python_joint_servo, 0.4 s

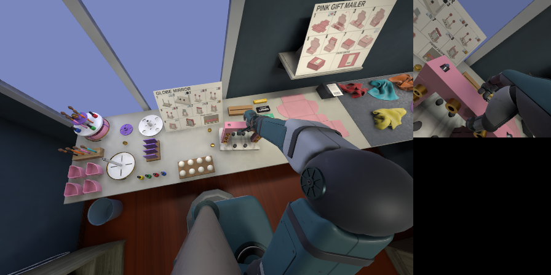R joints -72 34 112 -4 -13, 230 545 254, 14 0 -99, 13 99 2, 54, tips 15 12 125, 24 81 125, 7 82 126. Torso joints 766. Base. Head 80 67. Camera -50 231 913, 7 38 -92, 99 -17 0
arm.servo_j([-1.256, 0.588, 1.948, -0.070, -0.227])
arm.gripper.move(0.054)
arm.move_thumb(0.015, 0.012, 0.125)
arm.move_index(0.024, 0.081, 0.125)
arm.move_middle(0.007, 0.082, 0.126)
torso.move(0.766)
base.move(0.000, 0.000, 0.000)
head.move(1.398, 1.169)

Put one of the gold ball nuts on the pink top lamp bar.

arm.servo_j([-1.321, 0.474, 1.973, 0.029, -0.183])
arm.move_thumb(0.015, 0.013, 0.125)
arm.move_middle(0.006, 0.082, 0.126)
head.move(1.397, 1.169)
